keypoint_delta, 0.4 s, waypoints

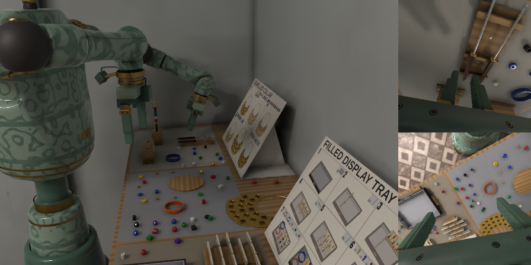R -170 305 929, 0 100 0, 13 0 99, 110. L -61 525 1618, -35 93 -5, 13 -1 -99, 23. Base. Camera 591, -1 32 95, 100 4 0

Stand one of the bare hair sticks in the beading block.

R500500500 L508532492502503503505502504 B500500500
